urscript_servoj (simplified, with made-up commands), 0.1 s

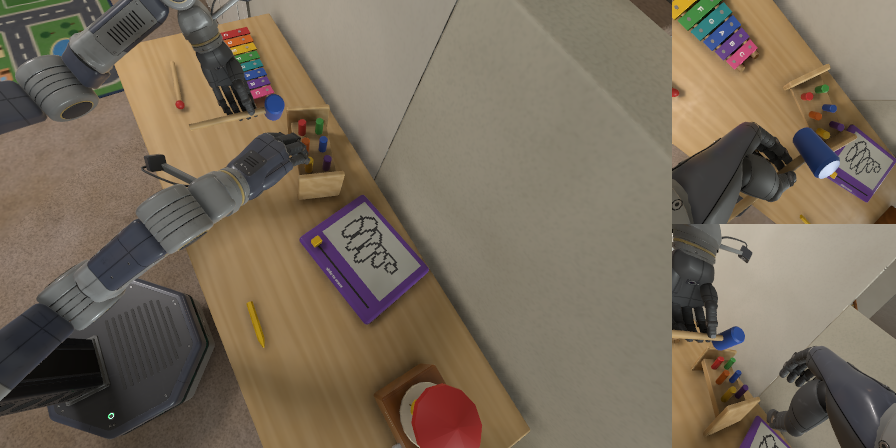R joints -43 58 36 86 -10 -70 -28, 648 18 288, 47 18 -87, 78 39 50, 48, tips 15 15 125, 21 78 125, 4 78 125, -12 79 122, -27 80 109. L joints 24 76 -30 47 57 -103 92, 658 199 239, 6 -87 -49, -23 -49 84, 8, tips 16 -34 124, 20 -58 126, 4 -56 125, -13 -54 122, -28 -52 109. Torso joints 478. Camera 534 -285 797, 28 28 -92, 88 -47 12
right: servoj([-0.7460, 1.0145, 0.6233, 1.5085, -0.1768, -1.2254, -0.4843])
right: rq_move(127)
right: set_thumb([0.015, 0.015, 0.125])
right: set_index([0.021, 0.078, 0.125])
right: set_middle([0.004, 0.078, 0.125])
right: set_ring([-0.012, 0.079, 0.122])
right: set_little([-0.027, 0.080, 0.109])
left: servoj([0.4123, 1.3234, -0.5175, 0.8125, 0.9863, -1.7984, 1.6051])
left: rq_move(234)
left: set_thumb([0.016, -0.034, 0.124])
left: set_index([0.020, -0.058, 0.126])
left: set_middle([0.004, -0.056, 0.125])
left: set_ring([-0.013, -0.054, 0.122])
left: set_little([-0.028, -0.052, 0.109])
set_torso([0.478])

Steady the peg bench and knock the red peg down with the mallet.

right: servoj([-0.7336, 0.9800, 0.6197, 1.4473, -0.0760, -1.0934, -0.5505])
right: set_thumb([0.015, 0.016, 0.124])
right: set_ring([-0.012, 0.078, 0.122])
left: servoj([0.3906, 1.3846, -0.4337, 0.6642, 1.0173, -1.7528, 1.7160])
left: rq_move(255)
left: set_thumb([0.015, -0.059, 0.113])
left: set_index([0.020, -0.040, 0.119])
left: set_middle([0.004, -0.049, 0.122])
left: set_ring([-0.013, -0.052, 0.121])
